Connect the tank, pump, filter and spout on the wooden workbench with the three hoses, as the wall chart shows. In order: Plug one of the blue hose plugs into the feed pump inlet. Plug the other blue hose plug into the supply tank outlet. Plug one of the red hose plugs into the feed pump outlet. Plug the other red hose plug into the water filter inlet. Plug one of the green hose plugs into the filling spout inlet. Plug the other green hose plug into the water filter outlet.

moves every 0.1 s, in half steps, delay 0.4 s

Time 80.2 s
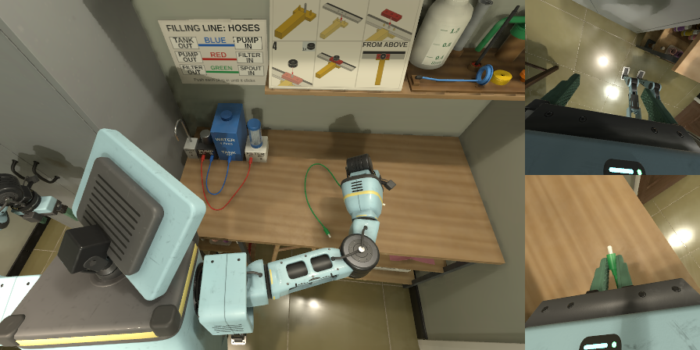C558 R591724356550584479460501409014e547675293 L307699339500600500600500503110e257670285

R424398535501438489500
R414400538504438489500
R405408540502440490500
R398420544503442492500
R391432545506444492500
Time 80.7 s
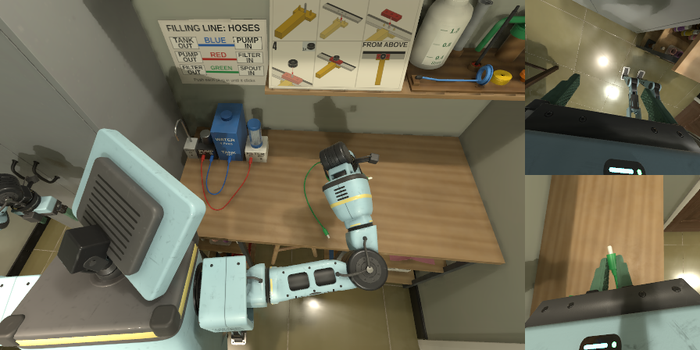C558 R572694365561578511517500402014e548672285 L307699339500600500600500503110e257670285

R383442546506446492500
R378452546506450495500e490482546 Le498500501
R375458545507454496500e487480552
R375462545507454496500e482480555
R372468545507454496500e480480560 Le498500501
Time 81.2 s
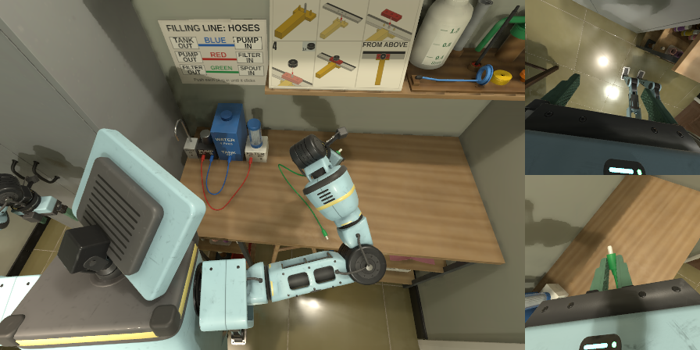C558 R544671376552571547567500426014e548670289 L307699339500600500600500503110e257670285

R371468544506454498500e475478559
R370480542504458499500
R371502541503464500500
R376528537498472501500
R387556532493482501500
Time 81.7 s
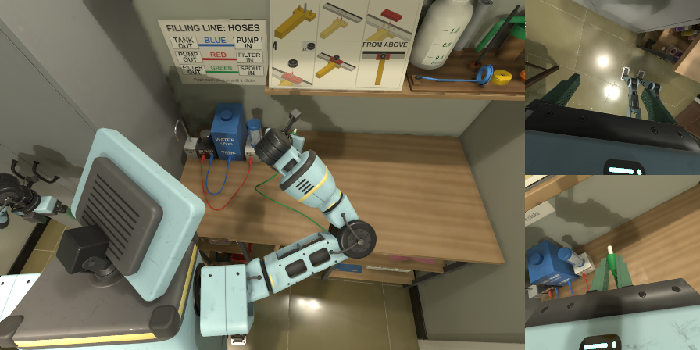C558 R509661388528566570593500462014e543665304 L307699339500600500600500503110e257670285

R398574526490490501500
R405586522489496502500
R409590521487500503500e452516561
R411592519487500503500
R411592519486500502500
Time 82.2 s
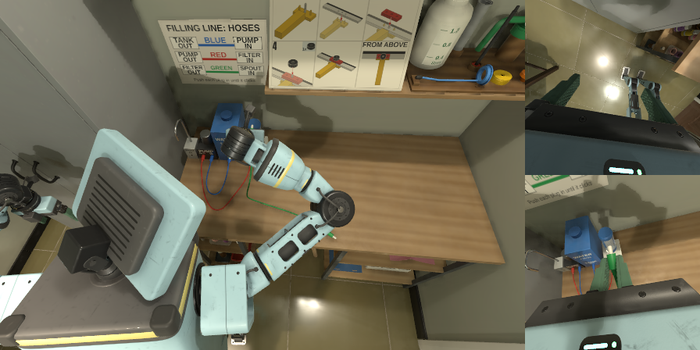C558 R472670399509568573599499488014e531663327 L307699339500600500600500503110e257670286

R409594521486500502500
R409592521486500502500
R409592521487500503500
R411590519489500502500
R408594519489498502500
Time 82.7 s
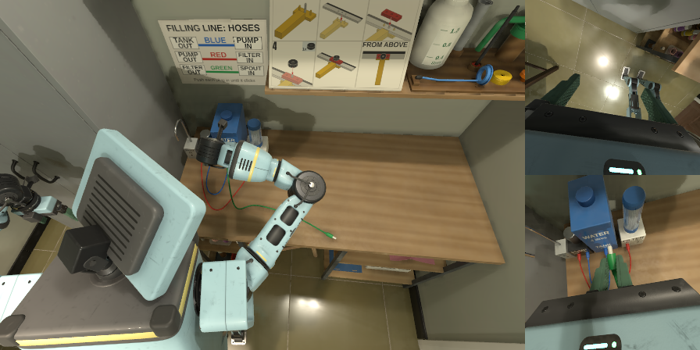C558 R450692404508576564599500488014e518668341 L307699339500600500600500503110e257670286

R409592521487498503500
R408592522487500503500
R410586525490500501500
R413582531493500501500
R415576540
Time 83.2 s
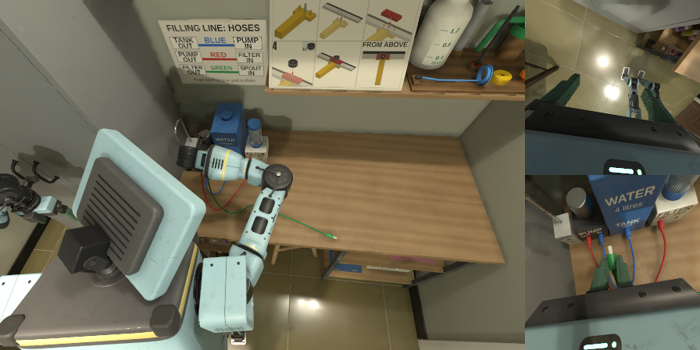C558 R425718409506584554599500488014e497678354 L307699339500600500600500503110e257670286

R423568546
R434558549
R456542549
R476526542
R491510524
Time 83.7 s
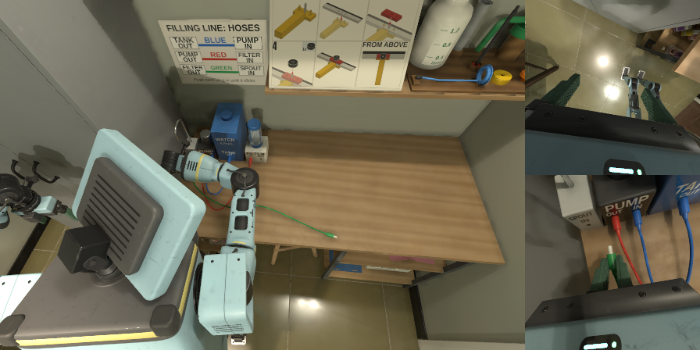C558 R400741417506588547599500488014e470689359 L307699339500600500600500503110e257670286

hold
hold
hold
hold
hold
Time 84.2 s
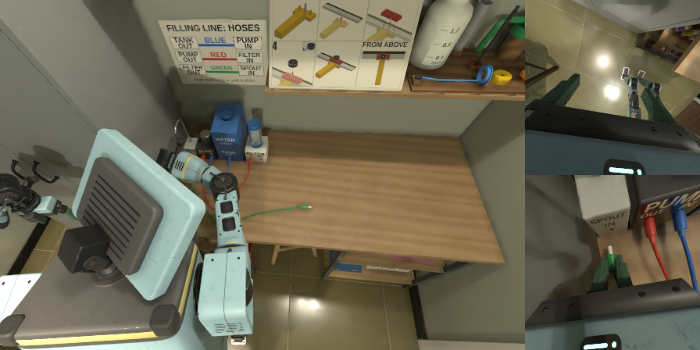C558 R392750427506588548599500488014e452692357 L307699339500600500600500503110e257670286

hold
hold
R501500502
R509498511
R517496517503500500500
R514496519
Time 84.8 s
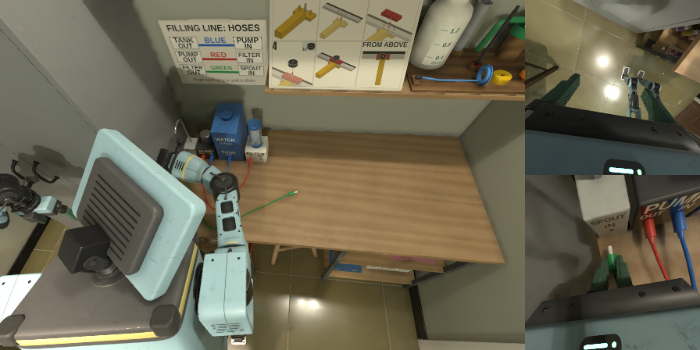C558 R392750427506587548599500488014e452692357 L307699339500600500600500503110e257670286

R509500519
R503500519
R500500518
R501500523
R503500524
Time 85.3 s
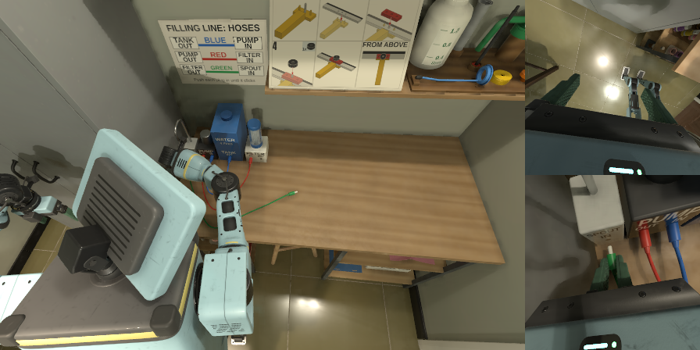C558 R395749431506587549599500488014e453692357 L307699339500600500600500503110e257670286

R501498520
hold
hold
R503500519
R504500526506498500500
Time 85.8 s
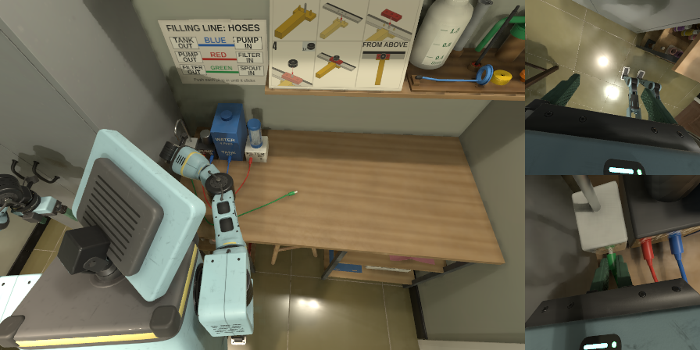C558 R395749435506588548599500488014e448691357 L307699338500600500600500503110e257670286

R504500531
R502500530
R504500531
R504500531508500501500
hold
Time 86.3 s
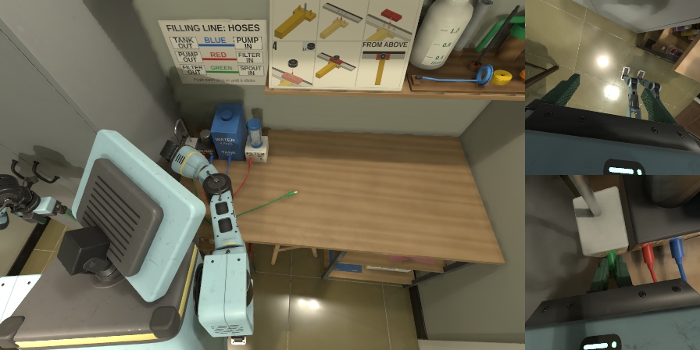C558 R395749436506588548599500488014e447691356 L307699338500600501600500503110e257670286

hold
R503500521507498502500
R502500514506498500500
R501498504504498502500
R500498497501498502500
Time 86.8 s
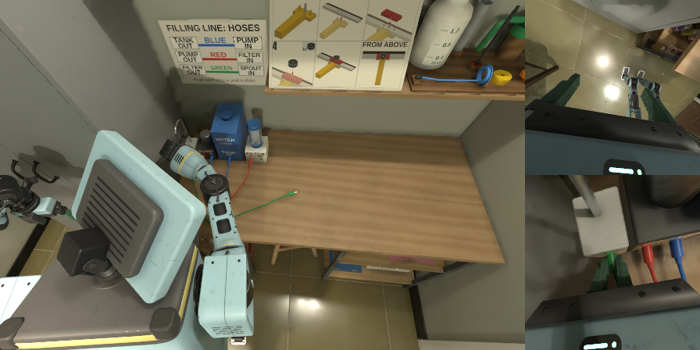C558 R395749436507588547599499488014e444691356 L307699338500600501600500503110e257670286

R499498496
hold
hold
hold
R499498496500500500516
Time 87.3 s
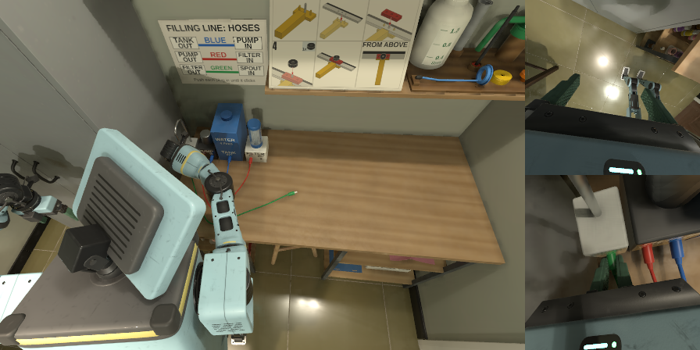C558 R395749436505588548599500489014e448691357 L307699339500600500600500503110e257670286

hold
hold
hold
R499498496
R496482474
R495462449500500500504
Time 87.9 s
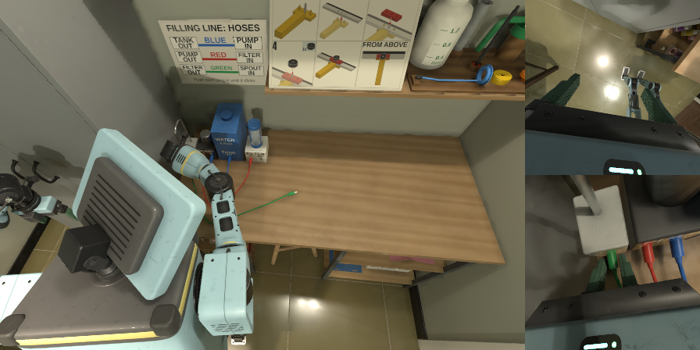C558 R395749435505588548599500489030e448691357 L307699339500600500600500503110e257670286

R495446430
R500440418499502498500
R525444422499510498500e558484505
R554452429497520500500e568490502
R585468445497526500500e577494497
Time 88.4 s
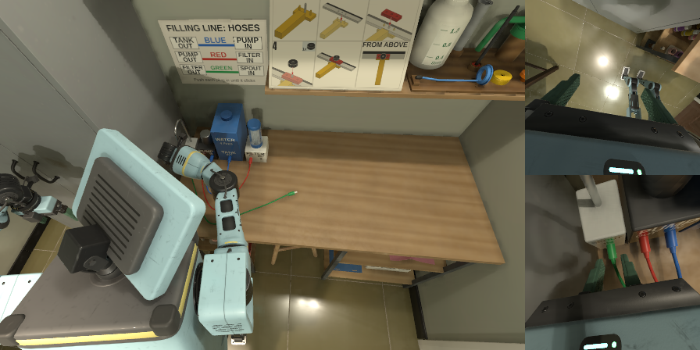C558 R394745430505587548599500489033e454689358 L307699339500600500600500503110e257670286

R602478462497530500500
R610486468497532500500
R610488468497534500500
R610488468499534498500
R610490468499534498500
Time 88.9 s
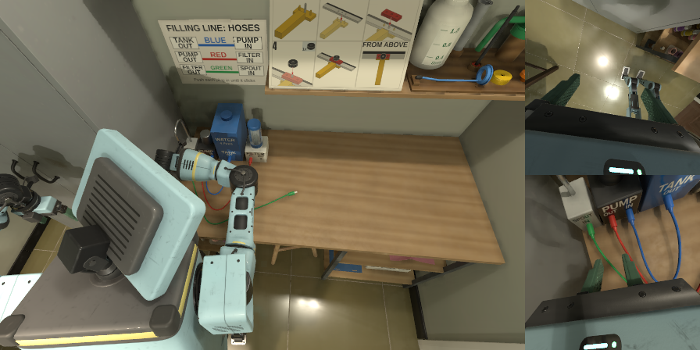C558 R405731411511588547597500477034e472685359 L307699339500600500600500503110e257670286

R610494468498534501500e581480471
R610498468498534501500e580474467
R609500466499532498500e576470463
R609504466499532498500e572478458
R607508468497534500500
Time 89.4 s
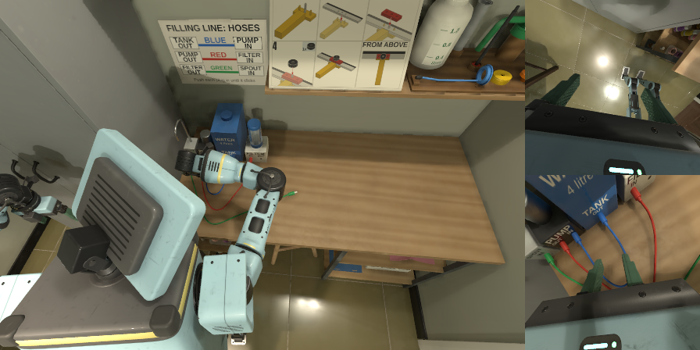C558 R434727402524588541586500449034e494684354 L307699339500600500600500503110e257670286

R607512468497534500500
R607514468500532500500
R604516467500532500500
R604518467500532500500
R604518467499532498500
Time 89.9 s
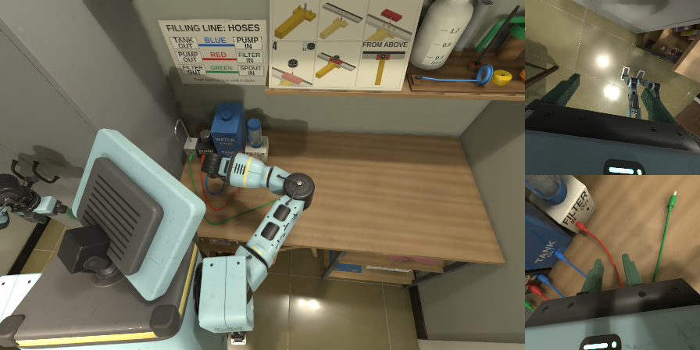C558 R467728393536588530563500423034e519679341 L307699339500600500600500503110e257670286

R598526470499530498500
R588534473500528500500
R558546481500518500500
R529552491500508500500
R510536496
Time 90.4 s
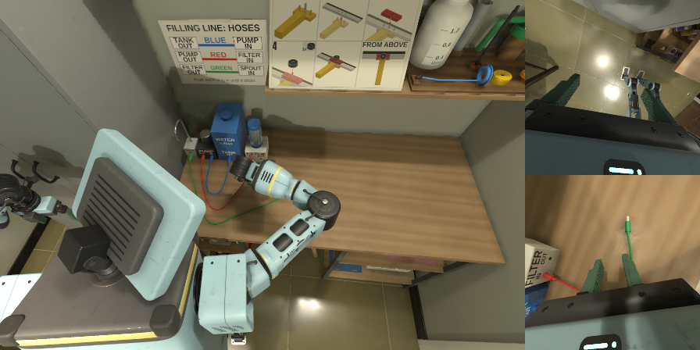C558 R493733385543588519540500408034e531680327 L307699339500600500600500503110e257670286

R503512500500502500500
hold
hold
hold
R514506507
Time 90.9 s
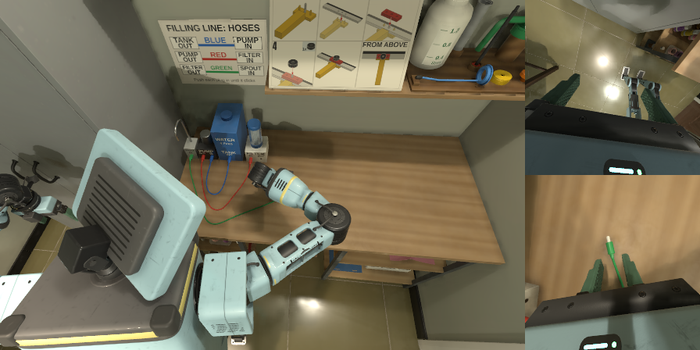C558 R507744380545588512527500404034e536683319 L307699339500600500600500503110e257670286

R527514513500500497500
R530522513
R525528510
R515534505
R504536502e495504507
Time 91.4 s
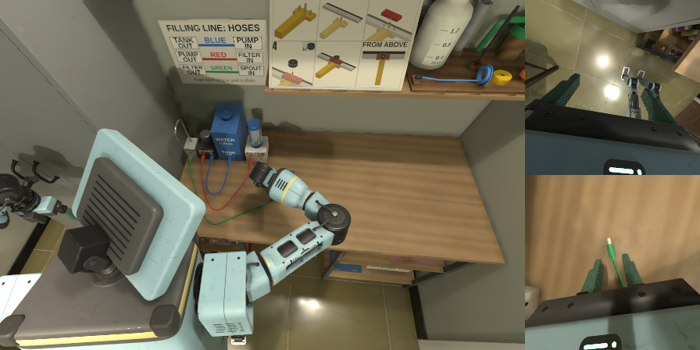C558 R510745382546588512526500403034e537683319 L307699339500600500600500503110e257670286

R498532501
R498524501
R500514500500502500500
hold
hold
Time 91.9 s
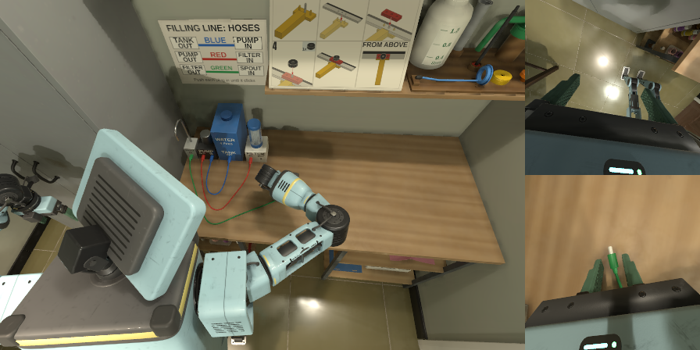C558 R514753383546588512526499403034e536685319 L307699339500600500600500503110e257670286

R500502500500500500466
hold
hold
hold
hold
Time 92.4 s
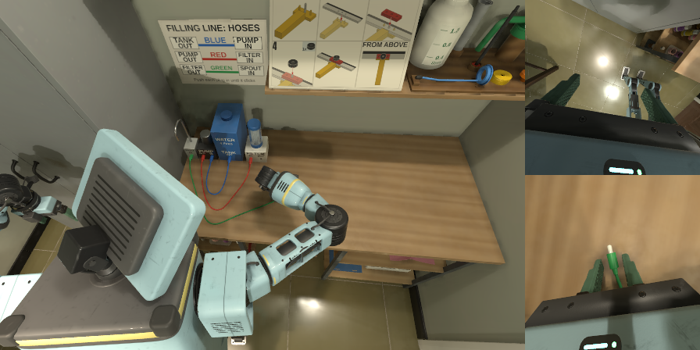C558 R514755383547588512525500403034e536686320 L307699339500600500600500503110e257670286

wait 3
R498472501500496500500
R495444504500490500500
R484440512501472502500
R472456519500454500500
R463468524500444500500
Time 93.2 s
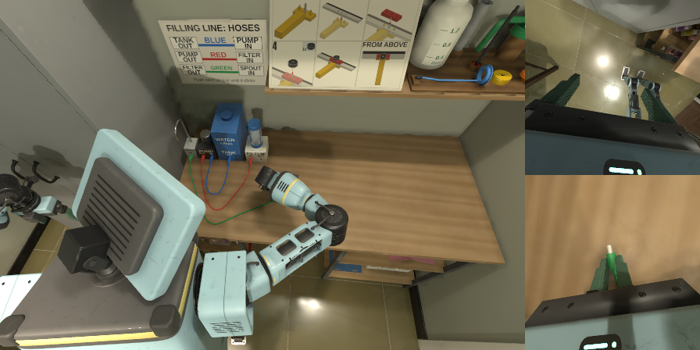C558 R513753383546588512526499404014e536685319 L307699339500600500600500503110e257670286

R460478524498440501500
R462484523498440501500
R462486523501442502500
R457486524501442502500
R454488527498442501500
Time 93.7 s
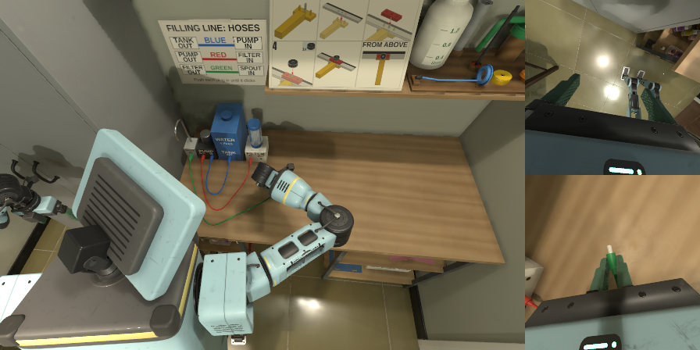C558 R507742388538588528559500419014e538682317 L307699339500600500600500503110e257670286

R450494533498442501500e493490514
R445502543500444500500e487494525
R443518553500460500500
R445534561498478501500
R455538561500490500500
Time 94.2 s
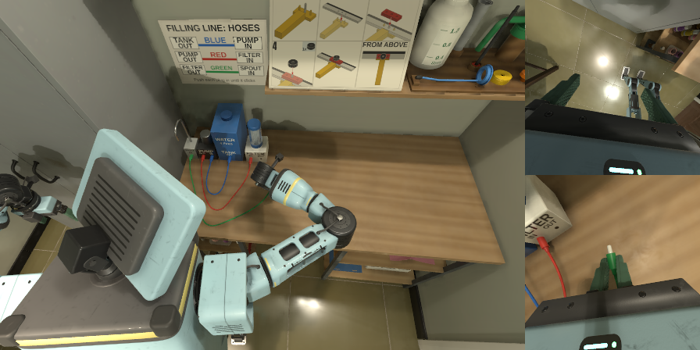C558 R493739396515589544595500468014e538679316 L307699339500600500600500503110e257670286

R465534554
R476530545
R485522537
R493512522
hold
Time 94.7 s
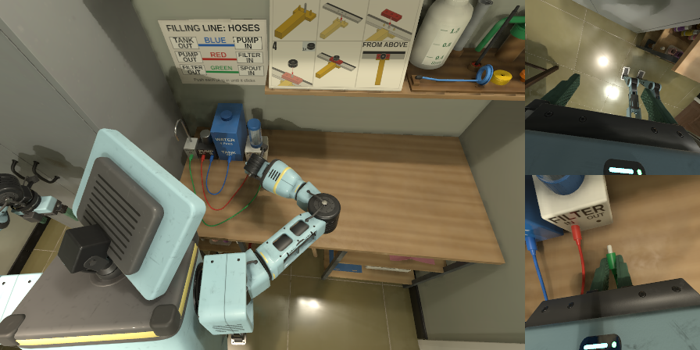C558 R481745410505589545599500489014e531682328 L307699339500600500600500503110e257670286

hold
hold
hold
R509502511
R516502521503502500500
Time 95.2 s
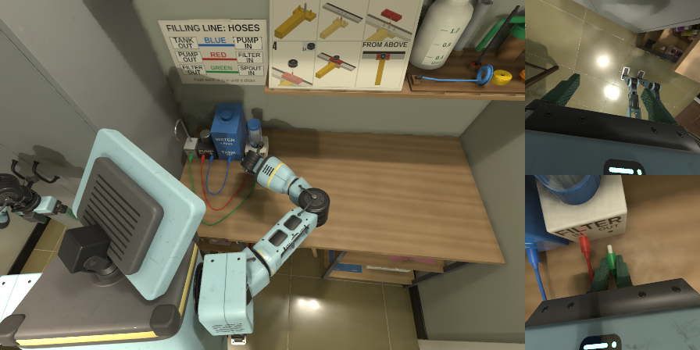C558 R478749416506589546599500489014e525685334 L307699339500600500600500503110e257670286

R511502522
R506500519
R503500519
R501498520
R501498523
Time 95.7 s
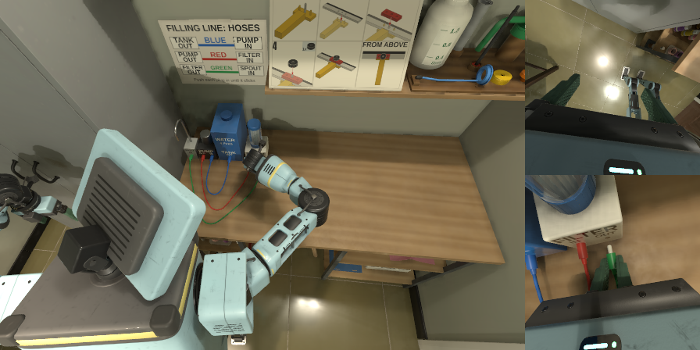C558 R480750420506588547599500488014e524686335 L307699339500600500600500503110e257670286

R505498533
R505498533
R505500533
hold
hold
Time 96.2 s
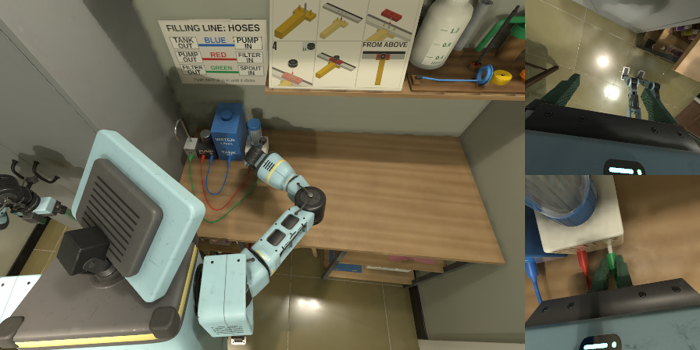C558 R480750422506590544599499488014e522686336 L307699338500600501600500503110e257670286

R504500520
R502500506
R499500493
R494498481
R489500472
R485500473498500501500
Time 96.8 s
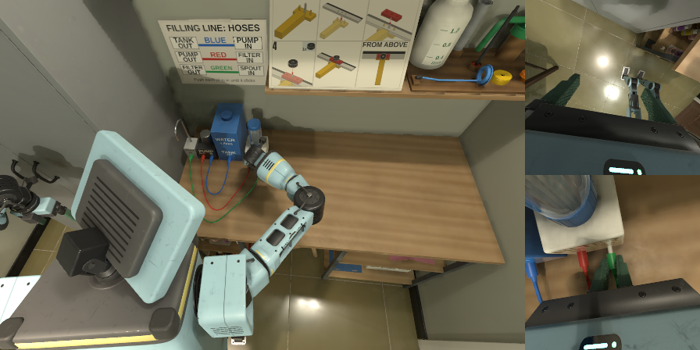C558 R480750422506590544599499488014e522686337 L307699338500600501600500503110e257670286

R490502485
R496500495
hold
hold
hold
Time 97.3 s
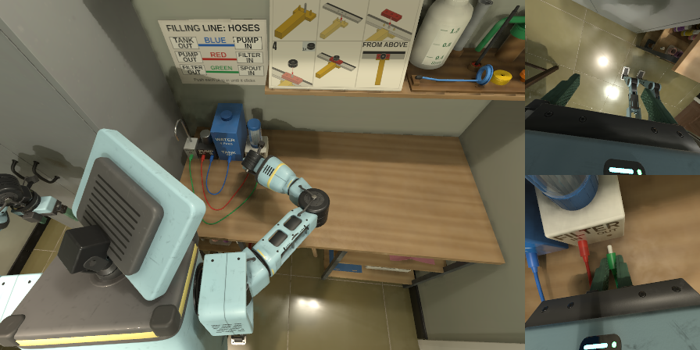C558 R478750417506588547599500488014e525686334 L307699339500600500600500504110e257670286

R508498509
R514498517
R510498518
R505500517
R502500517
R502500517502500499500
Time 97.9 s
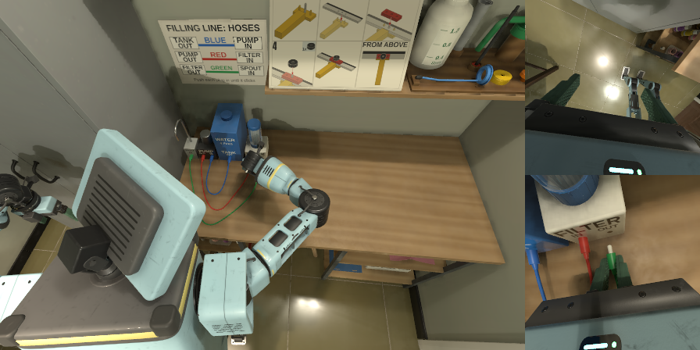C558 R478750417505589546599500488014e525686334 L307699339500600500600500503110e257670286

R503498521
R503500524
R501500520
R502500511
hold
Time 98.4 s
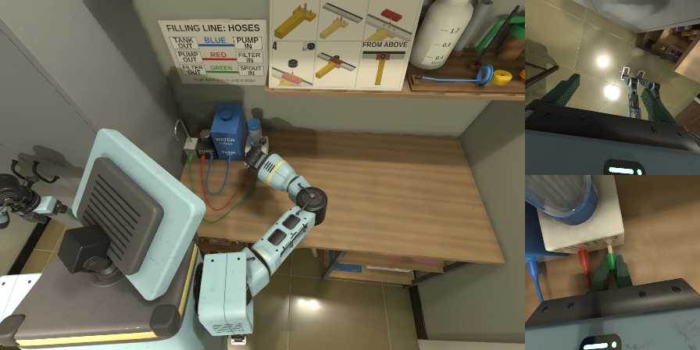C558 R480750422506588546599500488014e522686336 L307699339500600500600500503110e257670286

hold
R502500517
R504500526
R504502531506498500500
R504502531
R505502530507500499500
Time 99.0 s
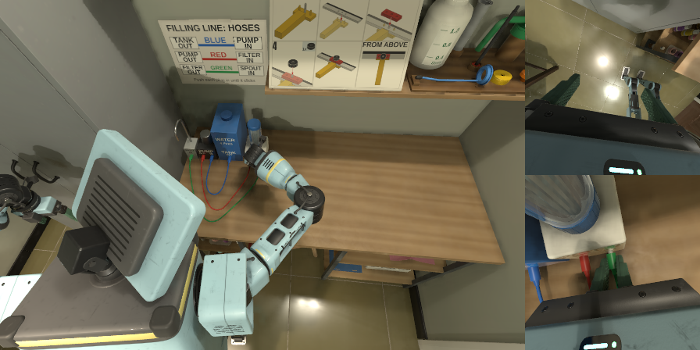C558 R480749424506589546599500488014e521686337 L307699338500600500600500503110e257670286

hold
hold
hold
R503500521506500500500
R501500513
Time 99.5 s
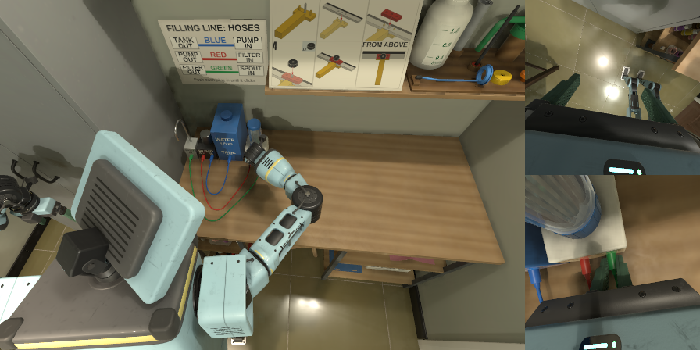C558 R481749425506589545599500488014e520686338 L307699337500600501600500503110e257670286

R500500503503500500500e503492500
R499500496501500502500
hold
R497500497500500500500
hold
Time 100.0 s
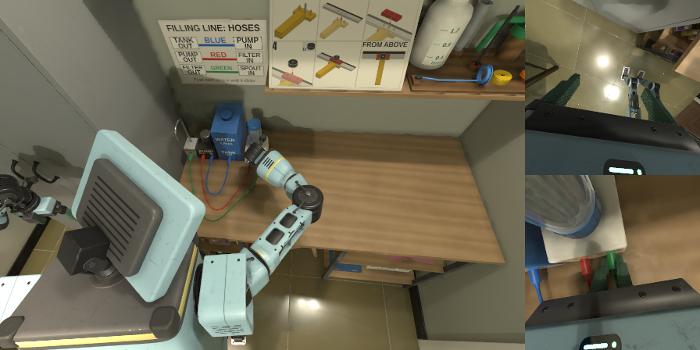C558 R481749425506589545599500488014e520686338 L307699338500600500600500503110e257670286

hold
R499500496498498501516
hold
R500498497500500500500
hold
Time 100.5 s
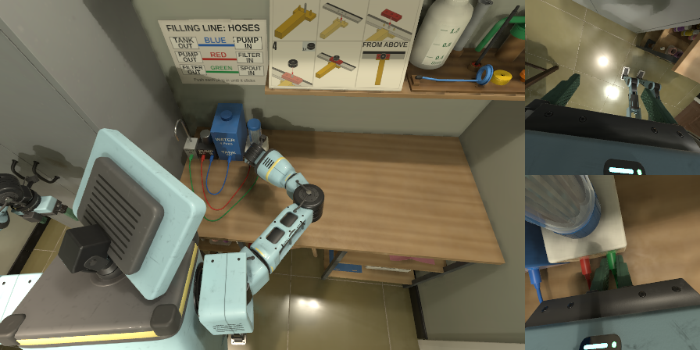C558 R481749425506589546599500488014e521685338 L307699339500600500600500504110e257670286

R500496497
R499472487
R498444473500500500540
R493430453
R492430436
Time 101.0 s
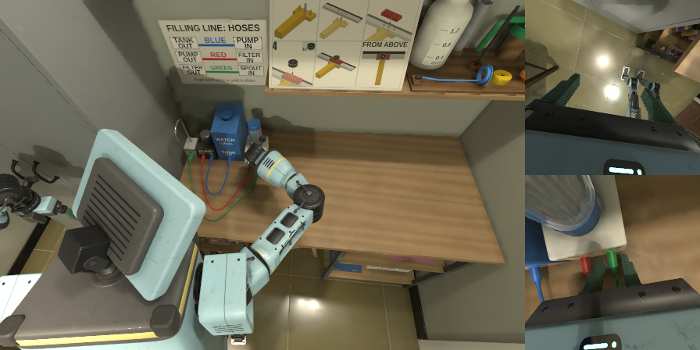C558 R480749425505589545599500488030e521685337 L307699339500600500600500503110e257670286

R492432427
R491434423
R490434421
R490434421
R491436423
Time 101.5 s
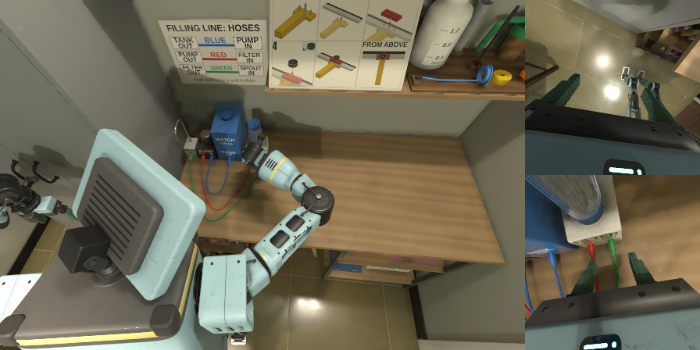C558 R479735415505589546599500488063e527680332 L307699339500600500600500503110e257670286

R492440427499500498500
R495462454
hold
hold
hold
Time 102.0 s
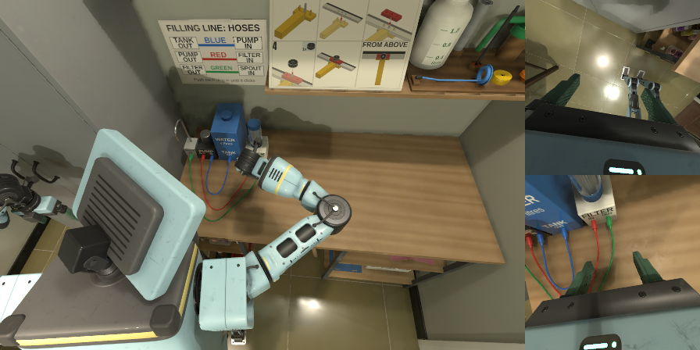C558 R477717394505589546599501488070e535673322 L307699339500600500600500503110e257670286

hold
hold
hold
R500500500
hold
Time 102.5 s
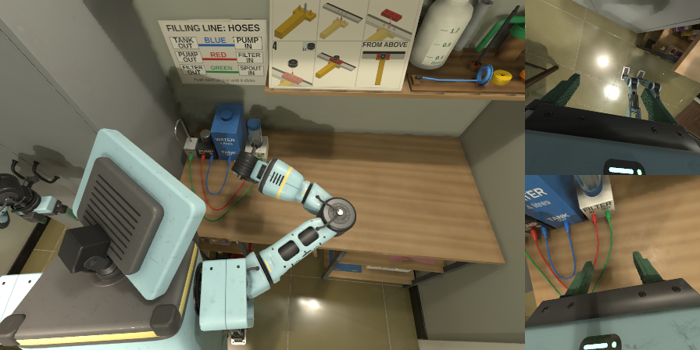C558 R476712388505589546599500488070e537672320 L307699339500600500600500503110e257670286

hold
hold
hold
hold
hold
